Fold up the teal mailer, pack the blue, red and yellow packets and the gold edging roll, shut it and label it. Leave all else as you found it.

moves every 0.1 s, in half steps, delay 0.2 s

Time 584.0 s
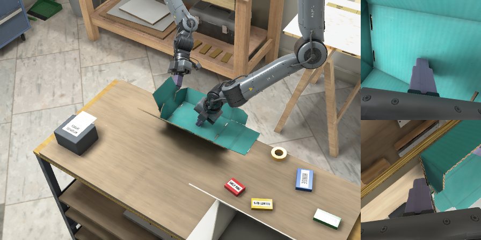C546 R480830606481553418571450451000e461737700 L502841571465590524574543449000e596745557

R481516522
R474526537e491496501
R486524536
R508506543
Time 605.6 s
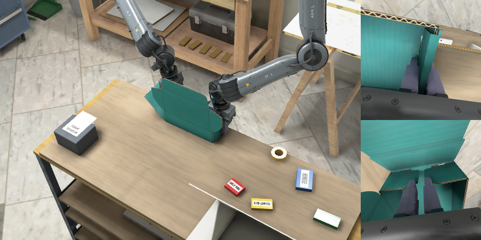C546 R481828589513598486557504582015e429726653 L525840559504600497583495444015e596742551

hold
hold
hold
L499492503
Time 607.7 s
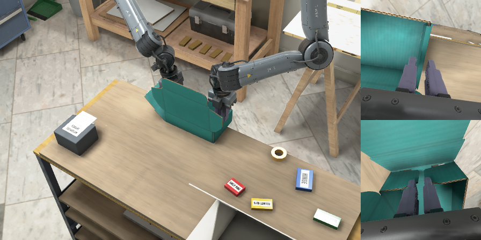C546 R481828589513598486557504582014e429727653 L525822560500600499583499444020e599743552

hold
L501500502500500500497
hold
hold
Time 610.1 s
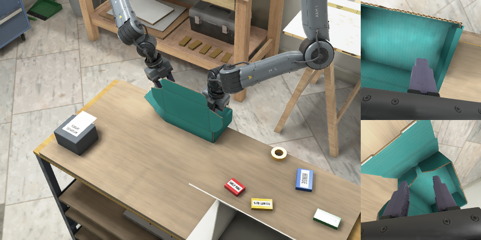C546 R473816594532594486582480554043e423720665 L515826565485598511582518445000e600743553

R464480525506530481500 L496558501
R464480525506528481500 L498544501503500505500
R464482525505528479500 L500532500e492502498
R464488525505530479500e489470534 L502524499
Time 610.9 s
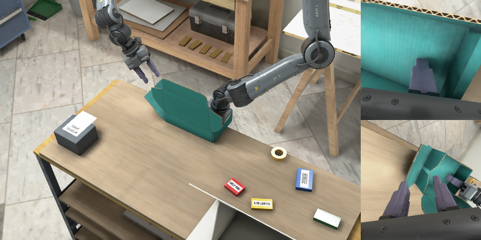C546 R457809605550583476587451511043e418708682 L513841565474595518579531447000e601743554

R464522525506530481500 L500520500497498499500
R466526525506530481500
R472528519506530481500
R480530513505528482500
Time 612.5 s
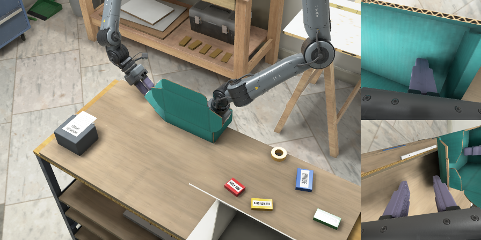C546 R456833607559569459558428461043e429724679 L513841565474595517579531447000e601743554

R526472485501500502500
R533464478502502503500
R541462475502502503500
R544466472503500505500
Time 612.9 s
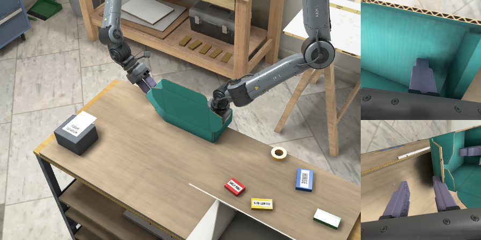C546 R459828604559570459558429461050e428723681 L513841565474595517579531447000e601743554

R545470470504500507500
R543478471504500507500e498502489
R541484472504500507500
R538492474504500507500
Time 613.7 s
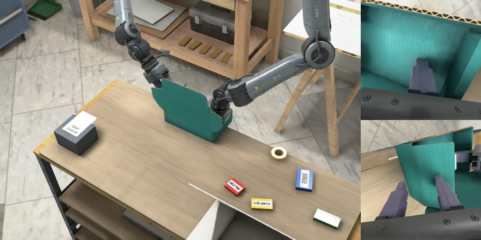C546 R477821592552578464564437456051e429724679 L513841565474595517579531447000e601743554

R522522485506498508497
R513520491510500515500
R506516498517500525500
R502512499521500531500
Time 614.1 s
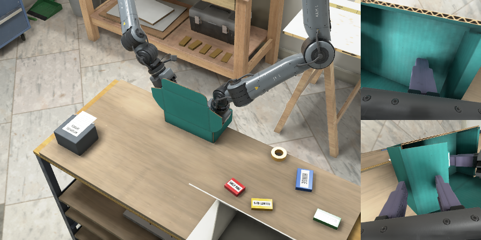C546 R482825588547582467568443454051e432729674 L513841565474595517579531447000e601743554

R500512500522500533500
R500516500521500531493
R498520501521500531500
R500526500521500531500
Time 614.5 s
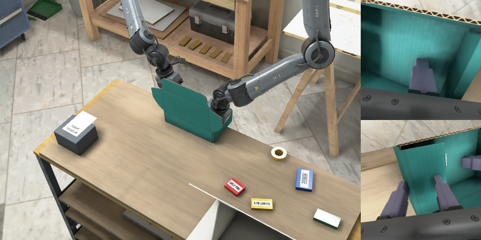C546 R483827588527594481578467447043e435732667 L513841565474595517579531447000e601743554

R498532501520500530496
R498536504515500522500e531516453
R499540503509500513500e524510467
R499544503507500510500e522510475
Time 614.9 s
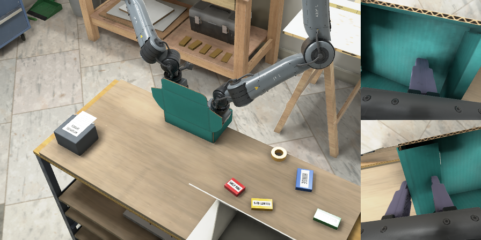C546 R482832588505600496583494444039e441736655 L513841565474595517579531447000e601743554

R498538504506502508492e520510479
R492524510506502508500
R491512511504500507492
R487508513503500505500
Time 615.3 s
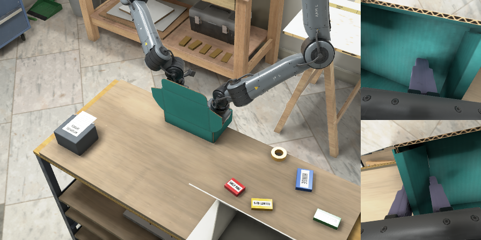C546 R481838589497600502582503443033e445738649 L513841565474595517579531447000e601743554

R489506512
R491504511504500507492
R492502510
R494502509504500507492
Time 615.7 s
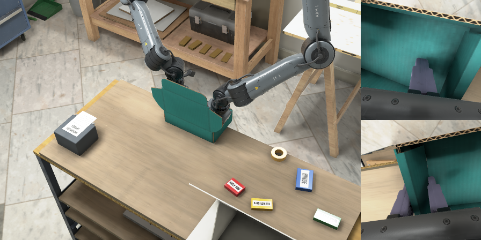C546 R480838589497600501583503444026e445738649 L513841565474595517579531447000e601743554

hold
R499504506506500505492
R499504506
R502504503502500503494
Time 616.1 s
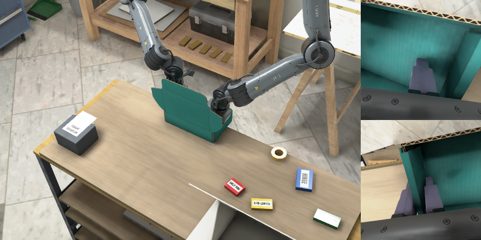C546 R479838590496600502583504444017e444738650 L513841565474595517579531447000e601743554

hold
hold
R504512502
R504522502502502503495
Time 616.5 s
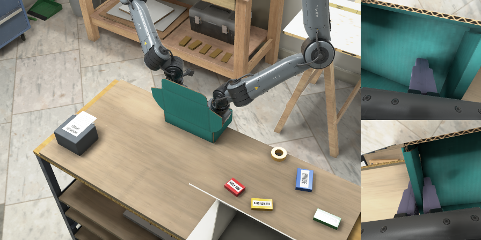C546 R479838590495600502583505444014e444738650 L513841565474595517579531447000e601743554

R504528502
R504532502504500502504
R504530502504500502500 L500520500500500500500
R505526504504502502504
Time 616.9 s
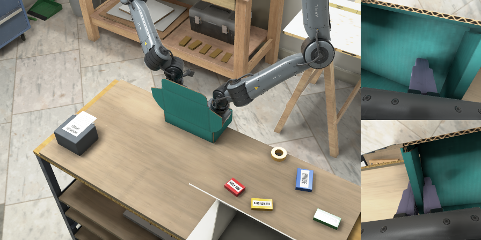C546 R479839590495600502582505444015e445738650 L513841565474595517579531447000e601743554

R505518504
R505510504505500504512
hold
R497498502
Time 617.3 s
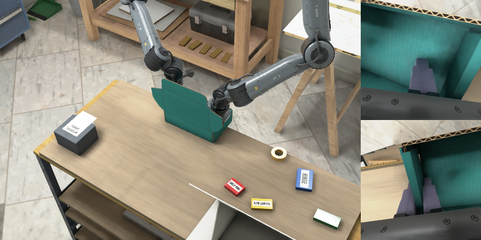C546 R479840590495600502582505444021e445738649 L513841565474595517579531447000e601743554

R496480501500500500500
R498462501498500497500
R500442500497502495500e480490516
R500428500496500493500e478488515
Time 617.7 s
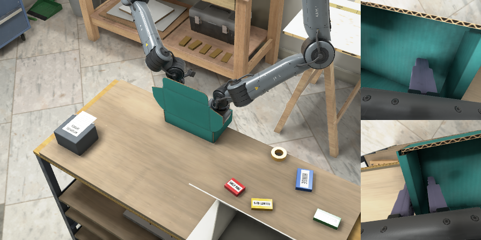C546 R480837590495600503583506444026e446739649 L513841565474595517579531447000e601743554

R499436498497500495500
R500454500498500497500
R500476500
hold
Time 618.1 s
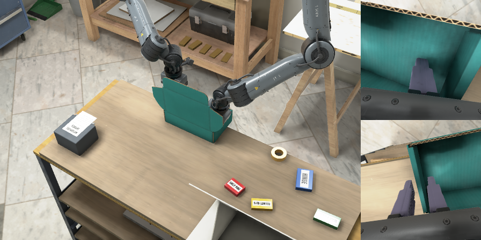C546 R480824590499600500582501443026e442737652 L513841565474595517579531447000e601743554

hold
R498500501500500500494
hold
hold
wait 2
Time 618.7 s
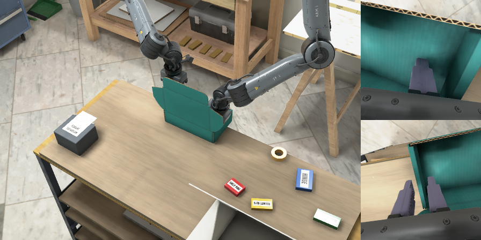C546 R480822590500600499583500444026e441736653 L513841565474595517579531447000e601743554

R498500501500500500494
hold
R498500501500500500495
hold
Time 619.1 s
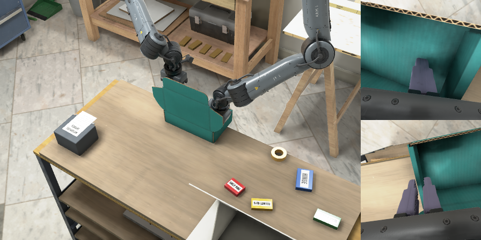C546 R480822590500600499583500444014e441736653 L513841565474595517579531447000e601743554

R498500501500500500497
hold
hold
R498502501
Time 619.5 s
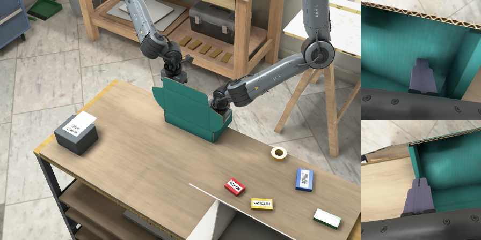C546 R480822590500600499583500444001e441736653 L513841565474595517579531447000e601743554

R498512501
R498522501
R500524500
R500524500
hold
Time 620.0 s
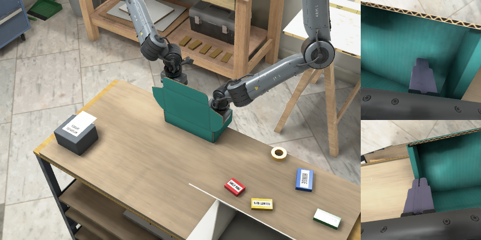C546 R480825590500600499583500444001e441737653 L513841565474595517579531447000e601743554

R497518502500500500497
hold
hold
hold
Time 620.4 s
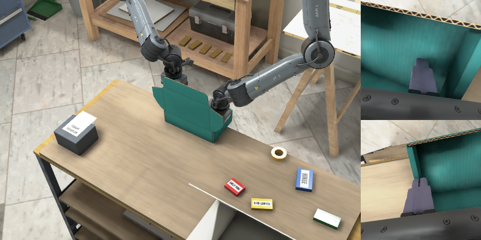C546 R480825590500600500583500444001e442737653 L513841565474595517579531447000e601743554

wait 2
R498496501 L500494500502500503500
R497474502497498499530 L500464500507500510500
R494460502492488498500 L500424500510498515500
R487458502483478497500 L503404501512500518500
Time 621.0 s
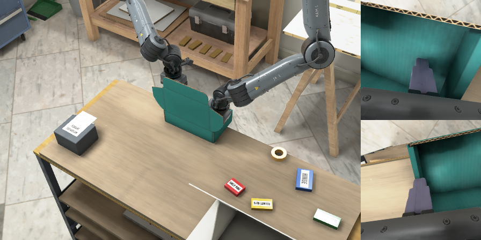C546 R480825590500600500583500444000e442737653 L513840565473595518579532447000e602743554

R481460503481474496500 L504414499512500518500
R478462507479472495500 L509434496509500513500e541476482
R479462505479470495500 L525458488e538476481
R479462505478470496500 L546480479500500500500e540474485
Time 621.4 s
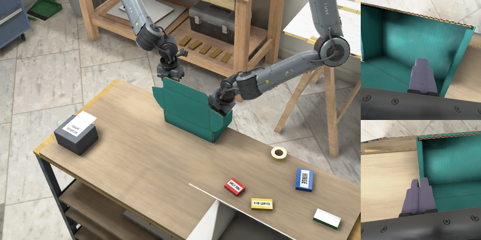C546 R477816591502599490589493456012e435732660 L513822565462589525574546451000e612739551

R481462503478470496500 L572494471497500495500
R480464506479472495500 L588500459496500493500
R481464503479472495500 L592504447494500492500
R479464505478470496500 L589508442494500492500
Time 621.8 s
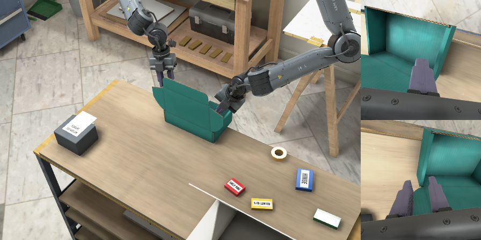C546 R472807592510596475597485479030e426723673 L523816561461588526574547451000e622733548

R479464505478470496500 L584510438494500492500
R479462505478472496500 L582514435496500491540
R479460505479472495500 L581514430494498492540
R479462505479470495500 L578516430493496490540
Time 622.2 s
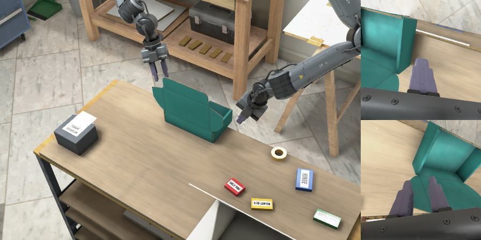C546 R468799593520591463598480504030e421712683 L543817549466592522576540449000e634723544

R481464503478470496500 L577518428491490487540
R481464501478472496500 L573518426488484486540
R485466496479472495500 L573518426487480485540
R489468491479472495500 L571518423486480483540
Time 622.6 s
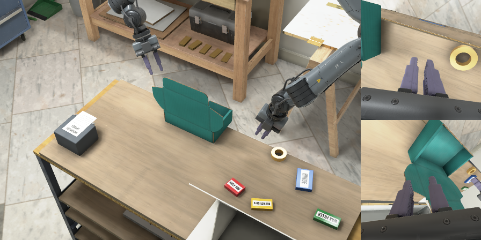C546 R464790594532583455594480529030e418702691 L560821533473595516581532451022e640716542

R493468486479470495500 L570518421486480483528e505484489
R495470479479470495500 L571518423486480483500
R501472470478472496500e493500478 L573518422486480483500
R507474468479472495500 L570518426487480485500
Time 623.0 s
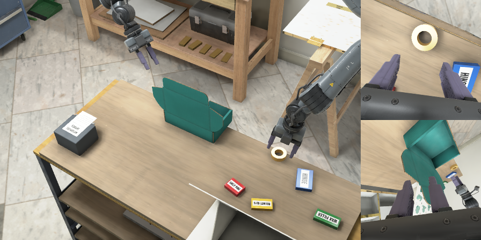C546 R461783592545574451584483551030e416697692 L575825516483598503591517461079e642712540

R508474466479470495500 L557516437488482486500
R508476466479470495500 L542512452490486490500
R506476467481474496500 L524506474
R506478469482476498500 L509502492498498497500
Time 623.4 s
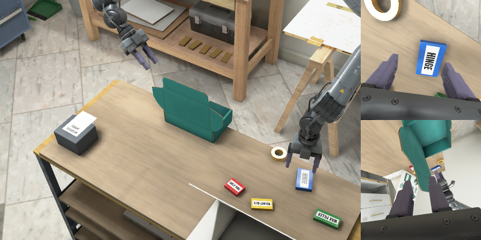C546 R462776585559564451570490571030e415699687 L590828500495600492597503474079e642711540

R503488483489484498500 L500500500499500498500
R499496496
hold
hold
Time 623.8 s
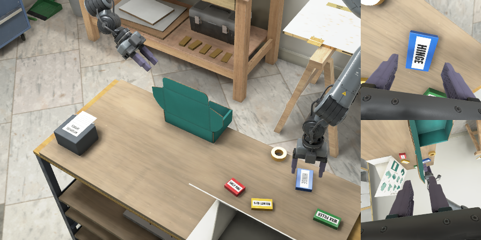C546 R463772579569557455556498583030e414702680 L593829497498599489597500477079e641712539

L500516500
L501532502
L499538503500502500500
L498536501
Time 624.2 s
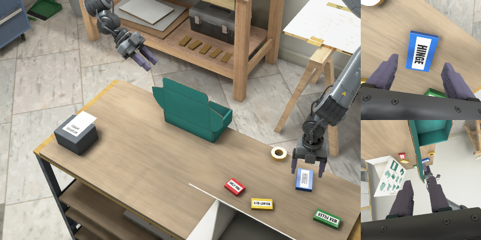C546 R463772579569557455556498583030e414702680 L593830497498599489597500477079e641712540

L500534500
L501530502
L500518500
hold
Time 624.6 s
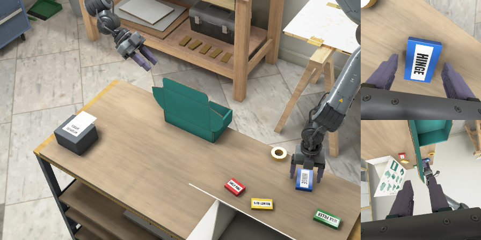C546 R463772579569557455556498583030e414702680 L593838497498599490597500476079e637718541

hold
L502498499500500500472
L500500500
L500500500
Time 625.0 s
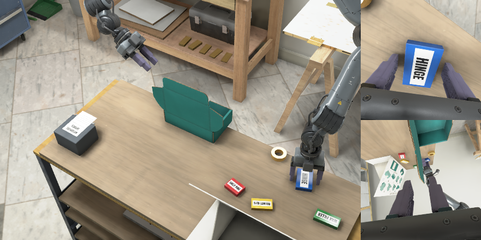C546 R463772579569557455556498583030e414702680 L593841497498599489597500476079e636719541

hold
hold
hold
hold
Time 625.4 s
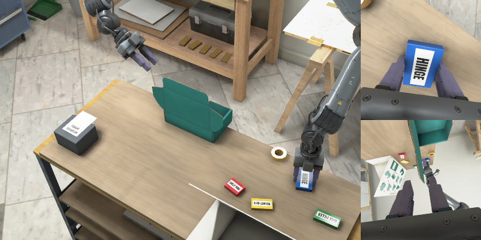C546 R463772579569557455556498583030e414702680 L593841497498599490597500476054e636719541

hold
L500496500
L500478500
L500458500
R502500499 L502448499
L502450499
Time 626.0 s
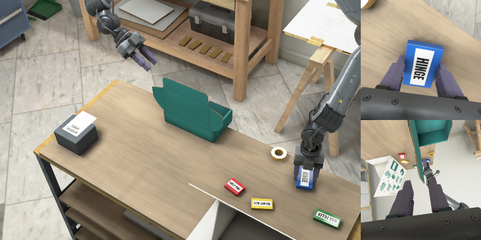C546 R463772579569557455556498583030e414702680 L593837497498599489597500476054e637718541

L500470500
L498490501
hold
hold
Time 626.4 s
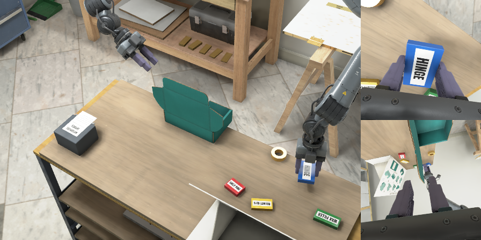C546 R463772579569557455556498583030e414702680 L594829497498599489597499476054e641712540

hold
hold
L482496520501504502500
L460490541501510502500
L441486562501516502500
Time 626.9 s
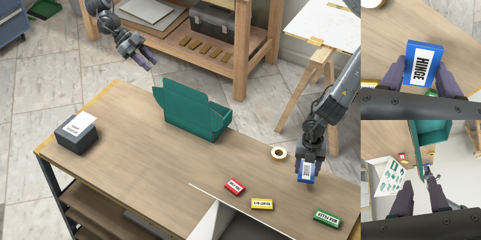C546 R463772579569557455556498583030e414702680 L593829498498599490597500476054e641712540

L430484574501518502500e498504501
L426482579501520502500
L426480577501520504500
L425480578502520503500
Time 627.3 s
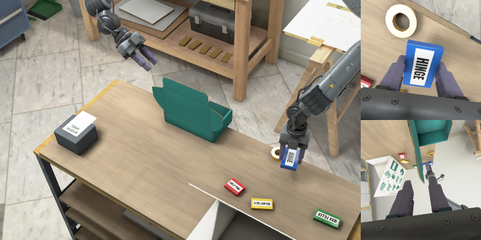C546 R463772579569557455556498583030e414702680 L579826512495599491593501464054e642712541

L426482579501520502500
L424482576502520503500
L424484576502520503500
L420484574502512503500
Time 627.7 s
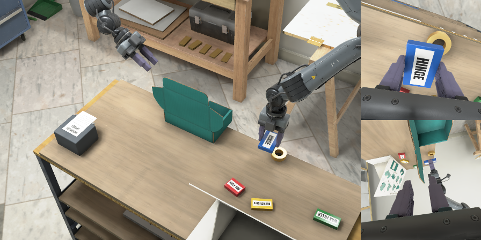C546 R463772579569557455556498583030e414702680 L563821529492599493587504450054e638717542

L416486572503504505500
L416488569504500507500e448546516
L415490567504500507500e444546517
L414492566503500505500e438548523
